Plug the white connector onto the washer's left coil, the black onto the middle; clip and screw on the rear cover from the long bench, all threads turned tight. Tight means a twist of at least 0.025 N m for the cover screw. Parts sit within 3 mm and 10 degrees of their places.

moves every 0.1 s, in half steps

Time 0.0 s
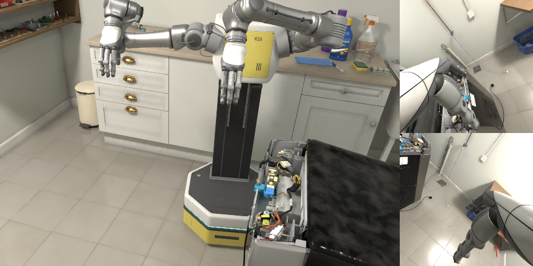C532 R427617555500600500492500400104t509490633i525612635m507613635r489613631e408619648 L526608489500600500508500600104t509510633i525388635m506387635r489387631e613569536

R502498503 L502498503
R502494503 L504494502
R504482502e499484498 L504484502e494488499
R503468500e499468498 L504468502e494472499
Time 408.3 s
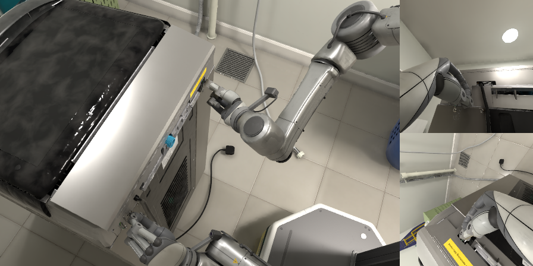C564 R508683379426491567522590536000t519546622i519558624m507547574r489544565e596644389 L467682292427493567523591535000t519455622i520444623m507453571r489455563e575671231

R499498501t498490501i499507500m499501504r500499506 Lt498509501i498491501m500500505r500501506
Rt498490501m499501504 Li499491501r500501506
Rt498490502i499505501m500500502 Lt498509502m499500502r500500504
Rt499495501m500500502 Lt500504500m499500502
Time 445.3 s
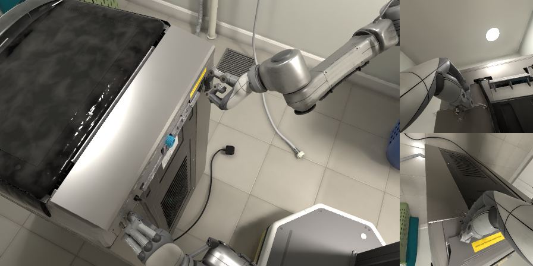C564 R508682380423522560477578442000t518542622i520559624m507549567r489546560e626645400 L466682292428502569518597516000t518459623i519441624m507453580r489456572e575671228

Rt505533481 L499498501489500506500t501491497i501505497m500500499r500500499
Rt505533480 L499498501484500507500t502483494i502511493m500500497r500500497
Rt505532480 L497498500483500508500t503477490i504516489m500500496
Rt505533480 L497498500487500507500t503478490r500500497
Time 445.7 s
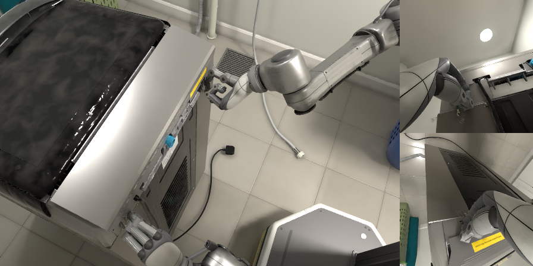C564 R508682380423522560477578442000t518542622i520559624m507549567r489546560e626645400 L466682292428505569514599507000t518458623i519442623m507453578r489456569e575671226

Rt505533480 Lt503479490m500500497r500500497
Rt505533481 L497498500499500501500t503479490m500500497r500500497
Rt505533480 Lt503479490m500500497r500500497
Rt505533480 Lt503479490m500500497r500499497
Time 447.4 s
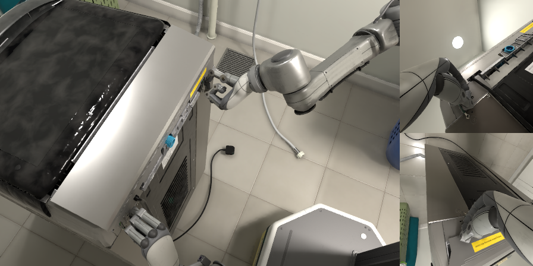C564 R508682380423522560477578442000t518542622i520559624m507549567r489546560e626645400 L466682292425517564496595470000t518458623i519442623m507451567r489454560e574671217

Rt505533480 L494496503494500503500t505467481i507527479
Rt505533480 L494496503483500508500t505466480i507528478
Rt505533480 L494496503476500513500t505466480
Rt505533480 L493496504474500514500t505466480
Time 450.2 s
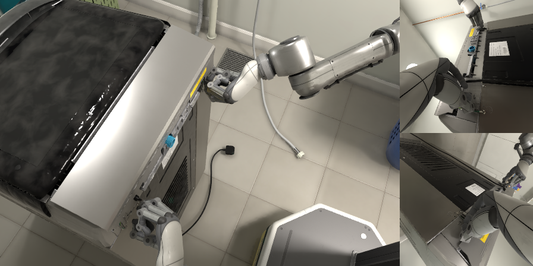C564 R508682380416529546465534413000t518542622i519559624m507549567r489546560e641647398 L469681292417530547469545416005t517464622i519434623m507453578r489456571e569666195

R497498503469502514500t505533481 L501498504418508542500m500500502
R497500503470500515500t505532480 L503498506421508539500m500500502
R497500503472500514500t505532480 L503498503426508537500e306340436
R497500503473500513500t505532480 L501500499428508532500e316334482
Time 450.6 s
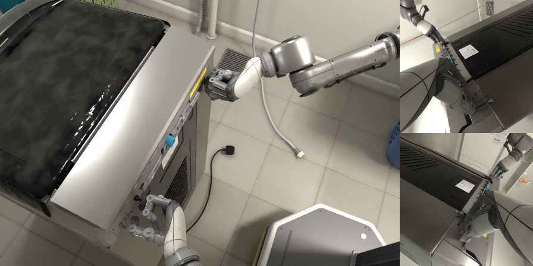C564 R508681380413530540462511408000t518542622i519559624m507549567r489546560e645650395 L469681293410527534461483410005t517465622i519434623m507453580r489456571e538643178

R499500504473500513500t505532480 L500502497422506532500
R499500504470500513500t505533480 L503506497416506532500
R499500504469502514500t505532480 L501506496411504532500
R497500503467502515500t505532480 L503504500418504528500
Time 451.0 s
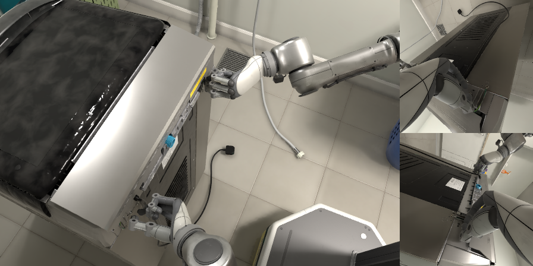C564 R508682380410529533462489408000t518543622i519559624m507549567r489546560e647651393 L469682292405520523469428438005t517465622i519434623m507453580r489456571e509615189

R497500503469500514500t505532480 L504500501449502517500
R497500503469500514500t505532480 L504500504482500504500
R496500501469500514500t505532480 L497500506
R496500501469500514500t506532480 L493500507
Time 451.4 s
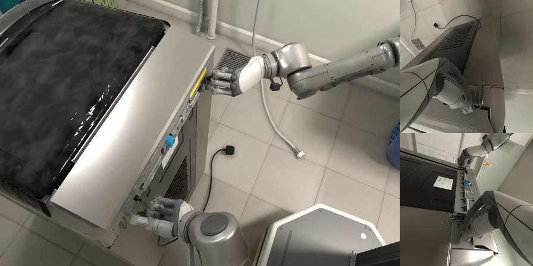C564 R508682381407526527465464413000t518542622i519559624m507549567r489546560e647653391 L469682292404518520475413457005t517465622i519434623m507453580r489456571e504611198

R496500501469500514500t506532480 L493500507
R496502501469502514500t506532480e484508493 L494500506
R496502501470502515500t505532480
R496502501473500513500t505532480 L497500500
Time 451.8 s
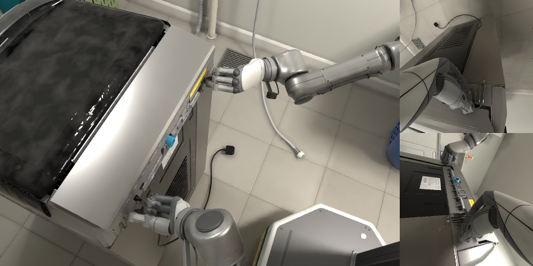C564 R508681381405521522470443424000t518543622i519559624m507549567r489546560e645654390 L467682293404518520475413457005t517465622i519434623m507453580r489456571e503611199

R496502501482500507500t505532480
Rt505532481
Rt505532481
Rt505532481
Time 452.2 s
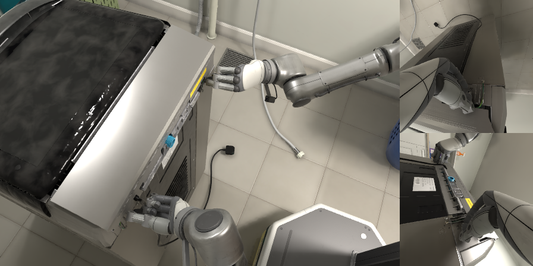C564 R508681381404520521472436428000t518543623i519559624m507549567r489546560e644654389 L467682293404518520475414457005t517465622i519434623m507453580r489456571e503611199

Rt505532480
Rt505532480 L499498499499498499500
Rt505532480
Rt505532480 L499498501
Rt505532480
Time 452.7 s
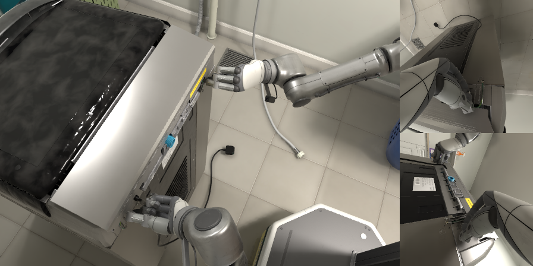C564 R508681381404520520472436428000t518543622i519559624m507549567r489546560e644654389 L467682293404519519474413457005t517464622i519434623m507453580r489456571e503610199

Rt505532480
Rt505532480 Lt500498500i500502500
Rt505532480 Lt501495500i500504500
Rt505532480 Li500504500
Rt505532480 L499500499t501496500i501505500
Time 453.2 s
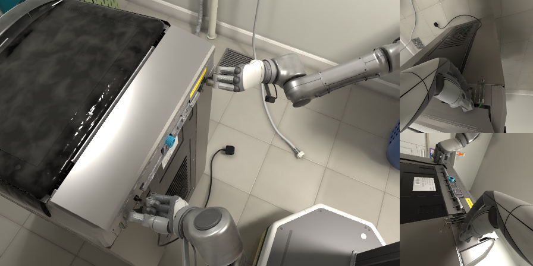C564 R508681381404520520472436428000t518543622i519559624m507549567r489546560e644654389 L467682293404519519474413457000t518460622i519437624m507453580r489456571e503610199

Rt505532480 Lt501496500i501505500
Rt505532480 Lt501496500i501505500
Rt505532480 Lt500501500i500505500
Rt505532480 Lt500499499i500501499
Rt505532480 Lt501491496i501508495m500500498r500500498
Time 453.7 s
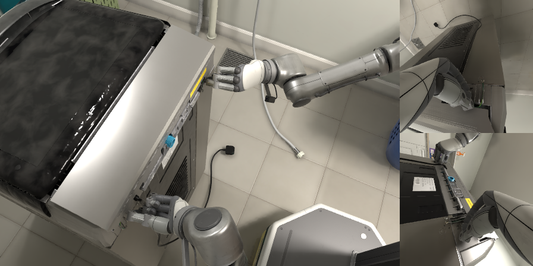C564 R508681381404520520472436428000t518543622i519559624m507549567r489546560e644654389 L467682293404519519474413457000t518459622i520442624m507453580r489456571e503610199

Rt505532480 Lt501494498i501503497m500500497r500500497
Rt505532480 L499498499499500501500t501494498i501504498
Rt505532480 L500500500489500506500t501493498i501505498m500500498r500500498
Rt505532480 L499500501479500510500t501493498i501507497m500500498
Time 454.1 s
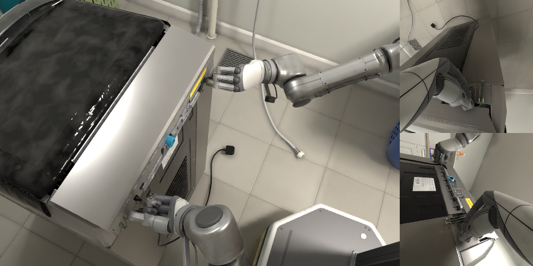C564 R508681381404520521471436428000t518543622i519559624m507549567r489546560e644654389 L467682293403517518477411462000t518458622i520441623m507453577r489456568e502610201

Rt505532480 L499502501475500511500t501492498r500499499
Rt505532480 L496502501473500513500t501491497i501508496r500499499
Rt505532480 L496502501473500513500t501491497i501509496m500500499
Rt505532480 L496502501477500511500t501490496i502509495r500500499
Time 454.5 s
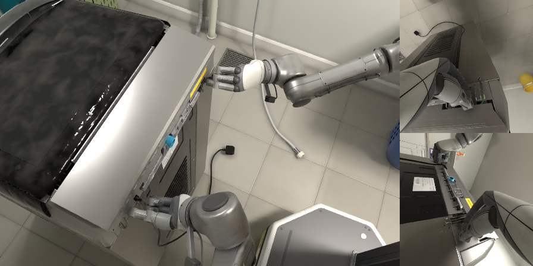C564 R508681381404520521472436428000t518543622i519559624m507549567r489546560e644655389 L467682293402512516485403480000t518458622i519441623m507453575r489455567e500610209

Rt505532480 L496500501486500506500t501489496i502510495
R496500499500500500500t505532480 Lt501488495i502511494m500500499
Rt505532480 Lt501488495r500500499
Rt505532480 Lt501487494i502512493
R496500499499500501500t504524487i505477485 L497500500499500501500t501486494i502513493m500500499
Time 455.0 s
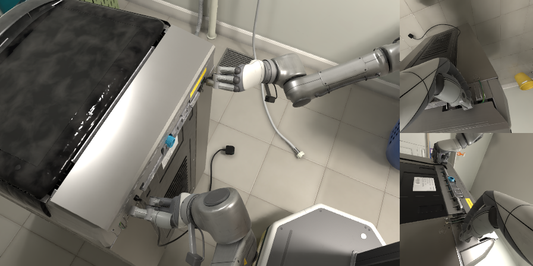C564 R508681381404520521472437428000t518543622i519559624m507549567r489546560e644654389 L467682293402511515486402484000t518458622i519441623m507453574r489456566e500609211

R496502499494500503500t501507497i501493496 L497500500487500507500t501485494i503514493
R499502499489500506500t500499500i500501500 L496502501477500511500t501484493i503514492r500500499
R500502497487500504500 L496502501472498514500t501484493i503515492
R501500496490500504500t500499500i500502500 L496502501472498514500t501483492i503516491m500500499
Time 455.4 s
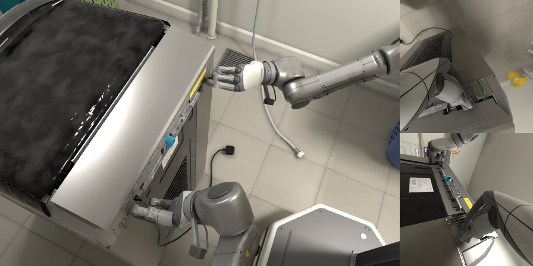C564 R508682381404518519474431432000t518542622i519559624m507549567r489546560e643655388 L467682293401506514493400497000t518458622i519441623m507453574r489456565e500610217

R504498496t500498500i500502500 L496502499472500514500t501482492i503516490
R507498496t499496500i499504500 L496502499472500514500t502481492i503517490
R511498494t499494500i499505500m500499504r500499504 L496502499470500515500t502481491i503518489r500499499
R514498492m500499506r500497507 L496500499470500515500t502480491m500499499
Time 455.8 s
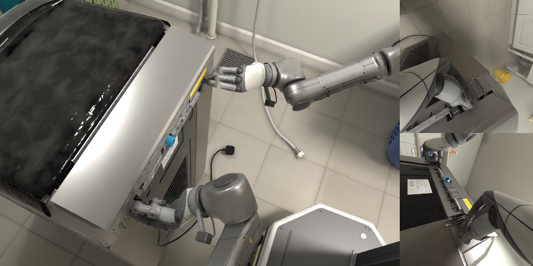C564 R509682380403518519474430434002t518538622i519563624m507548568r489546561e644656387 L467682294401499513504402518000t518458622i519441623m507453573r489455565e500612226

R518498490m500500507r500497507 L496500499470500513500t502479490i504519488
R520498489m500500507r500499506 L496500499470498513500t502478490
R526500486m500501504r500500504 L496500499472500514500t502478489i504520487r500500499
R530500485m500500502r500500503 L496500499472500514500t502477489i504521487m500500499
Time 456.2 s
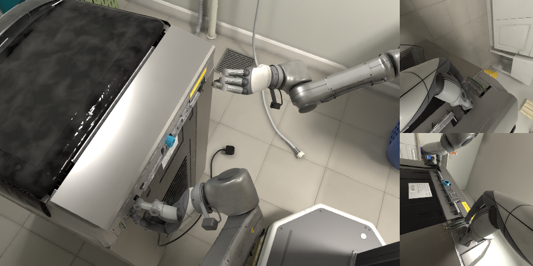C564 R514682378403518519474430434005t517535622i518566624m507548577r489544569e649656386 L467682293401492514513409539000t518458622i519441624m507452572r489455564e501614234

R533498482m500500502 L496500499472500514500t502477488i504522486
R530498485 L494502500472498514500t503476488i505523485
R517500492m500500502 L496504501480498508500t502477488i504522485
Rm500500502 Lt503479489i504519487
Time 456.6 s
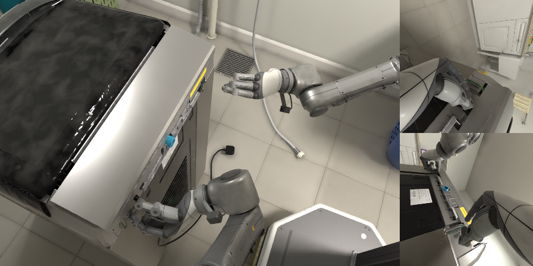C564 R520682375403518519474430434005t517535622i518566624m507548578r489543571e654656385 L466682293402487516520417552000t518458622i520443623m507452571r489455563e503615238

Lt503478489i504519487
R499500499 Lt503476488i504517489
Lt503476488i504517489
Lt503475487i504518488
R499500501 Lt503474487i504518487r500500499
R497502500 Lt503473486i504519486m500500499
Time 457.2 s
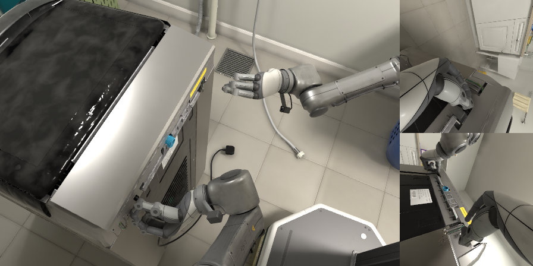C564 R519682375403517519474430434005t517535622i518566624m507547580r489543571e654656385 L466682293402486516520417552000t518457622i520447621m507452571r489455563e503615238

Lt503472486
Lt504472485i505520485
Lt504471484i505521484
Lt504471484r500499499
Lt503474487i504518487m500500501r500500501
L499506504t501488494i501506495m500499503r500501504
L500506503t499503499i499492501m500501504r500503507
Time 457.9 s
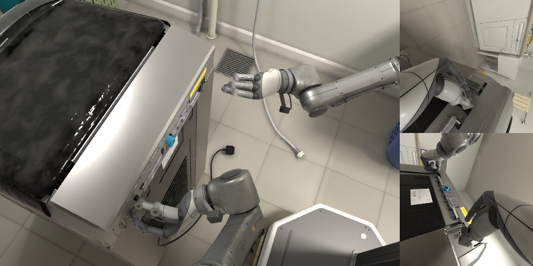C564 R519682375403517519474430434005t517535622i518566624m507547580r489543571e654656385 L466682293402486516520417553000t518457622i520447621m507452571r489455563e503615239

L504506501t499507500i498487502m499501509r500502507
L508506500t498508500r500501506
L516504499t499508500i499492502
L517498500521500490500t499507500m500500502e494492483
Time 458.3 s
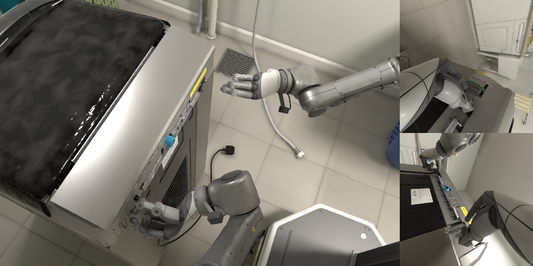C564 R519682375403518519474430434005t517535622i518566624m507547580r489543571e654656385 L467683292402487516520418553003t517464622i519435623m506453579r489457571e503616238

L513494499559500472500m500500501e482476436
L507492496584498459500t500499500
L503492494593500455500
L501490496593502455500i500501500
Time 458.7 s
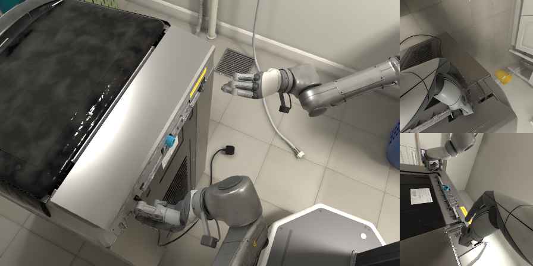C564 R519682376403518519474430434005t517535622i518566624m507547580r489543571e654656385 L469682292401504512496400503006t517466622i519434624m507453580r489457572e500611219

L501492496593502455500t500498500
L499492496596502455500
L499492496596502455500
L500494492572504468500
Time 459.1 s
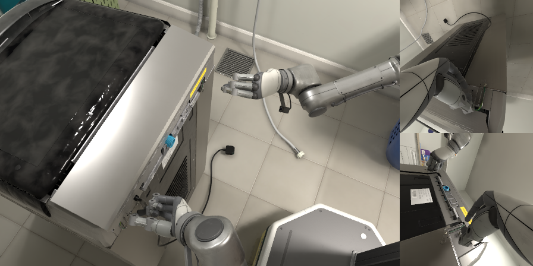C564 R519682376403518519474430434005t517535622i518566624m507547580r489543571e654656385 L469682293405524521468427440004t517465622i519434624m507453580r489457572e507613191

L501498493534504486500
L499500499
L493498504
L493498504
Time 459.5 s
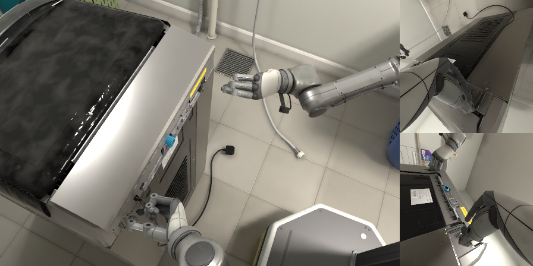C564 R519682375403518519474430434005t517535622i518566624m507547580r489543571e654656385 L468682292407527527462438431004t517464622i519434624m507453580r489457572e512616185

L494498503
hold
hold
hold
hold
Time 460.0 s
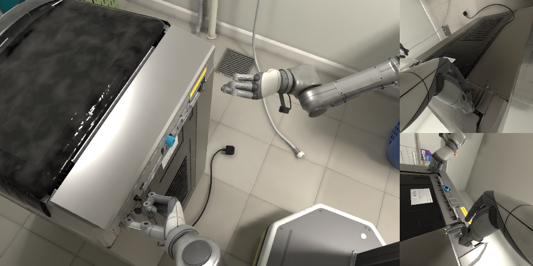C564 R519682375403518519474430434005t517535622i518566624m507547580r489543571e654656385 L467682293407526527462438431004t517464622i519434624m507453580r489457572e511616185

L499500501
L499500504501502501500
L500498503
L500498500
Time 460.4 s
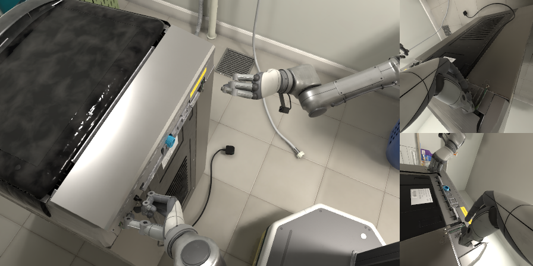C564 R519682375403518519474430434005t517535622i518566624m507547580r489543571e654656385 L467682293407526528462438431004t517464622i519434624m507453580r489457572e512617185

hold
L500498500
Lt500499500i500501500
Lt500496500i500505500
hold
Li500505500
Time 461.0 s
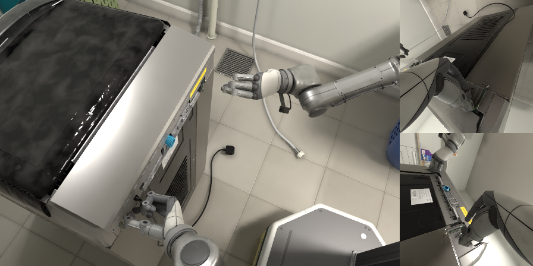C564 R519682375403518519474430434005t517535622i518566624m507547580r489543571e654656385 L466682293407526528462438431000t518461622i519438624m507453580r489457572e512617185

Lt501496501i501505500
Li501505500
Lt501496501i501505500
Lt501495498i501506497r500500499
Lt502482492i503517489m500500497r500500497
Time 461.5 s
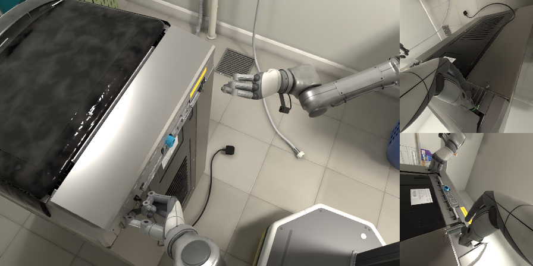C564 R519682375403518519474430434005t517535622i518566624m507547580r489543571e654656385 L467682293407526528462438431000t518459623i520442624m507453580r489457571e512617185

Lt502479489i504519486
L500500500497500500500t503477489i504521486m500500496r500500497
L499500501489500506500t503476489m500500497r500500497e480482523
L497500503477500511500t503476488i505522485m500500497r500500497
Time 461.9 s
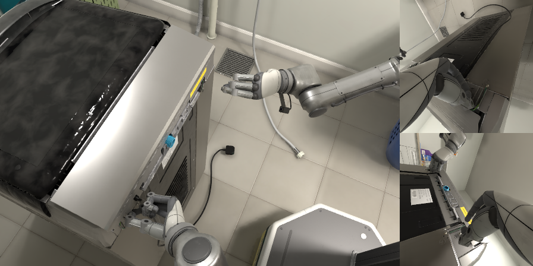C564 R519682375403518519474430434005t517535622i518566624m507547580r489543571e654656385 L467682293407525526464434434000t518459623i519442624m507453576r489457567e510615187

L497500503472500514500t503475487m500500497r500500497
L496500504469500514500t503475487i505523484m500500497r500499497
L497500503469500514500t503474486i505524483m500500497
L497500503470500515500t503473486m500499497r500499498
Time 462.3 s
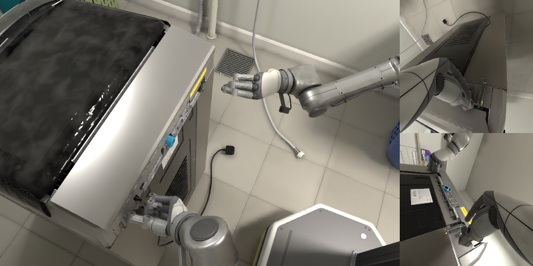C564 R519682375403518519474430434005t517535622i518566624m507547580r489543571e654656385 L467682293405521522471418451000t518459623i520442624m507453572r489456564e504610195

L497500503482498510500t503473485i505525482r500499499
Lt503472485i505525481r500499499
L496498501499500501500t504471485i506526481m500500499r500499499
Lt504471484i506526480
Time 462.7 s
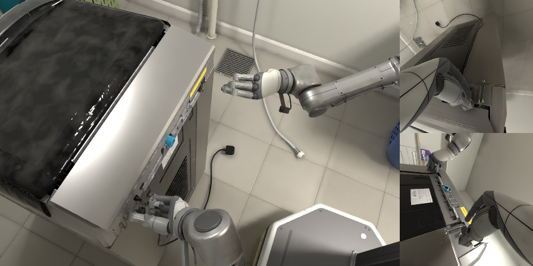C564 R519682375403518519474430434005t517535622i518566624m507547580r489543571e654656385 L467682293404519520474414455000t518459623i519442624m507452570r489455562e503610199

L496498501496500501500t504470483i506527479r500499499
L496500501486500506500t504469483
L497500503473500513500t504469482i507528478m500499499
L497500503466500517500t504468482r500500499
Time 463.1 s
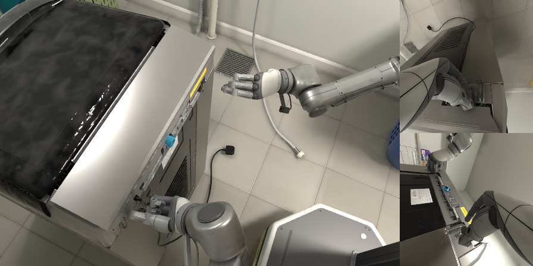C564 R519682375403518519474430434005t517535622i518566624m507547580r489543571e654656385 L467682293403516518479408467000t518458623i519442624m507452569r489454562e501609203

L497502503466500517500t504468481i507529477
L497502503466500517500t504467480i507530476m500500499
L496500501469500517500t504466480
L496500501480500511500t504467480
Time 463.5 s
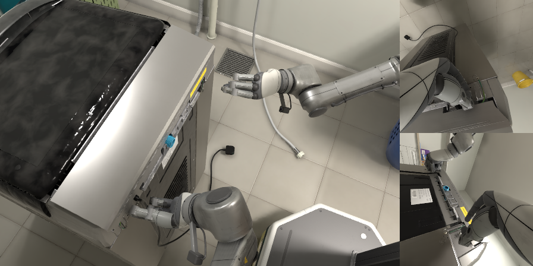C564 R519682375403518519474430434005t517535622i518566624m507547580r489543571e654656385 L467682293402508515490401489000t518458623i519442624m507451568r489454561e499609214

Lt504467480r500499499
L496498501t504467480
Lt504467480
Lt503474486i505524483
L497498500t501491496i502509495
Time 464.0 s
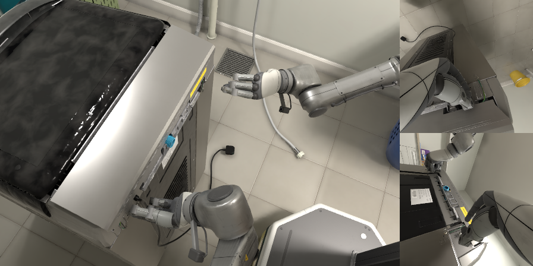C564 R519682375403518519474430434005t517535622i518566624m507547580r489543571e654656385 L467682293401508515491401490000t518458623i519442624m507451568r489453560e499609215

L500498500t500501500i500499500
L501498499
L506498497t500502500
L510498493i500498500
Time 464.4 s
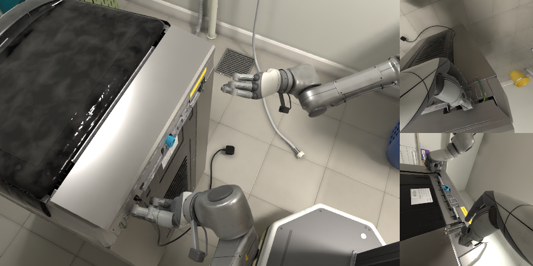C564 R519682376403518519474430434005t517535622i518566624m507547580r489543571e654656385 L467682294401508515491401490000t518459622i520441624m507451568r489453560e499609215

L514498492506500497500t499503500i499496500m500501502r500501502
L513496493538500482500t499505500i499493500m500501506r500503506e506496443
L507494493574500463500m500500506r500503507
L503492492593500455500m500499505r500502507
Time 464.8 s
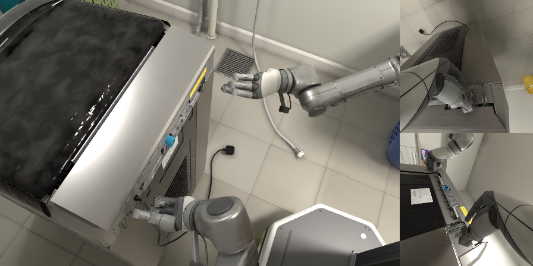C564 R519682376403518519474430434005t517535622i518566624m507547580r489543571e654656385 L469682293403516517478409465004t517464622i519435624m507453573r489456565e501609203

L499492490592502456500t500501500m500499504r500501505
L499496490558504473500r500500504
L499498496523504492500m500500502
L496498504m500500502
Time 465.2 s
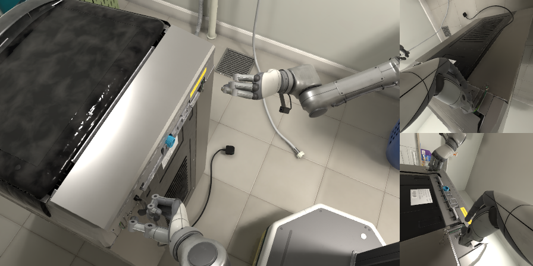C564 R519682375403518519474430434005t517535622i518566624m507547580r489543571e654656385 L469682292407526527462438431006t517465623i519434624m507452577r489456571e511615185

L493500507
L493498504500500500500m500500502
hold
Lm500501501
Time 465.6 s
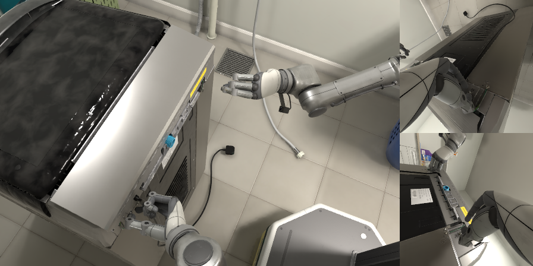C564 R519682375403518519474430434005t517535622i518566624m507547580r489543571e654656385 L467682293407526527462438431006t517465623i519434624m507452579r489456571e510615186

L501498499m500501501
hold
hold
L504498499
L507498496t500498500i500502500
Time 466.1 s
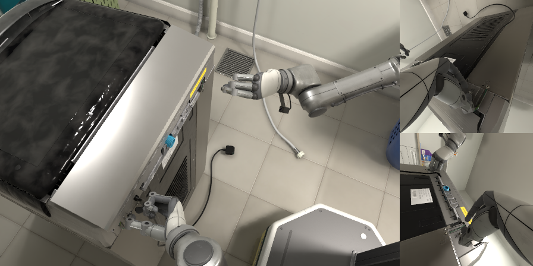C564 R519682375403518519474430434005t517535622i518566624m507547580r489543571e654656385 L468682293407526528462438431005t517465623i519434624m507453580r489456571e510615186

Lt501495500i500506500
Lt501495500
Lt501494500i501506500
Lt501495500i501506500
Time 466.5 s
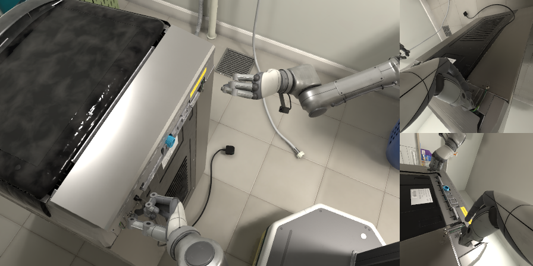C564 R519682375403518519474430434005t517535622i518566624m507547580r489543571e654656385 L468682292407526528462438431000t518459623i519440624m507453580r489456571e511615185

Lt501495500i501506500
Lt500497499i500503498
L499498501t501494498i501506497m500500498r500500498
L497498503t501495499i501504498m500500497r500500497
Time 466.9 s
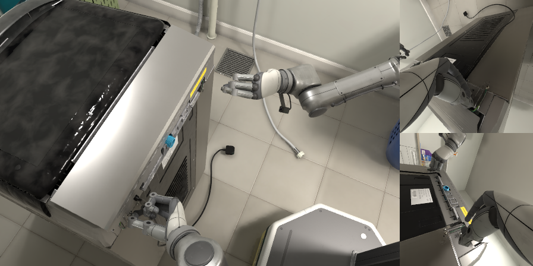C564 R519682375403518519474430434005t517535622i518566624m507547580r489543571e654656385 L468682293407526528462438431000t519456622i520443624m507453579r489456570e510615185

L494498503m500500496r500500497
L496500501t500496499m500500497r500500497
Lt500495498i500505497m500500498r500499498
Li501506497m500500498r500499498
L497498500i501506497
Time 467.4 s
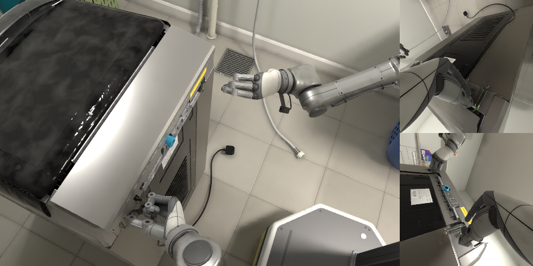C564 R519682375403518519474430434005t517535622i518566624m507547580r489543571e654656385 L467682293408526528462438431000t519455622i520443624m507453574r489455566e510615186

L497498500r500500499
hold
Lt500499499i500502498m500500501r500500501
Lt499505500i499496499m500501503r500501504
Lt499509501i499492500m499500506r500501506
Lt499510501i499492500
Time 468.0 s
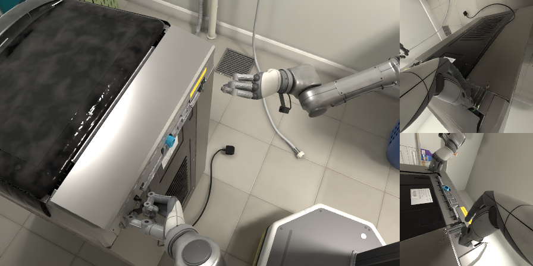C564 R519682375403518519474430434005t517535622i518566624m507547580r489543571e654656385 L467682293408526528462438431000t519457621i519440623m507454577r489456569e510615186

Lt498510501
Lt499506501m500500501
Lt500502500
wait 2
L500498500
Lt500499500
